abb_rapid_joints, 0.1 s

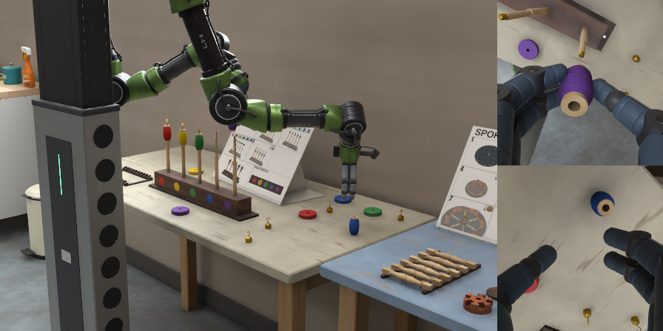R joints 43 12 77 37 -84 96, 461 -497 124, -4 -3 -100, -79 -61 5, 41, tips 0 -29 145, 12 28 147, -12 28 147. L joints -53 7 114 13 -86 161, 335 -154 306, -1 5 -100, 26 -96 -5, 18, tips 0 17 145, 12 -19 146, -12 -17 146. Torso joints 773. Base. Camera -1171 -1645 740, 70 66 -26, 69 -73 0
T_ROB_R: MoveAbsJ [43.2,12.0,76.8,37.0,-83.9,96.5], vmax, fine, tool0;
T_ROB_R: g_MoveTo 40.7;
T_ROB_R: Set_thumb [0.0,-29.5,145.5];
T_ROB_R: Set_index [11.5,28.4,147.0];
T_ROB_R: Set_middle [-11.5,28.2,146.7];
T_ROB_L: MoveAbsJ [-53.1,7.1,114.2,13.0,-86.4,161.3], vmax, fine, tool0;
T_ROB_L: g_MoveTo 17.5;
T_ROB_L: Set_thumb [0.0,16.7,145.2];
T_ROB_L: Set_index [11.5,-18.5,145.8];
T_ROB_L: Set_middle [-11.5,-17.4,146.1];
Set_torso [772.7];
Set_base [0.0,0.0,0.0];

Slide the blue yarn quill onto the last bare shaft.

T_ROB_R: MoveAbsJ [46.3,17.6,64.7,37.6,-78.9,91.7], vmax, fine, tool0;
T_ROB_R: g_MoveTo 40.5;
T_ROB_R: Set_thumb [0.0,-29.5,145.4];
T_ROB_R: Set_index [11.5,28.7,147.0];
T_ROB_R: Set_middle [-11.5,28.0,146.7];
T_ROB_L: MoveAbsJ [-53.0,7.0,114.4,13.1,-86.4,161.2], vmax, fine, tool0;
T_ROB_L: g_MoveTo 2.8;
T_ROB_L: Set_thumb [0.0,4.0,140.7];
T_ROB_L: Set_index [11.5,-8.0,142.1];
T_ROB_L: Set_middle [-11.5,-6.2,142.0];
Set_base [-0.1,-0.1,0.0];
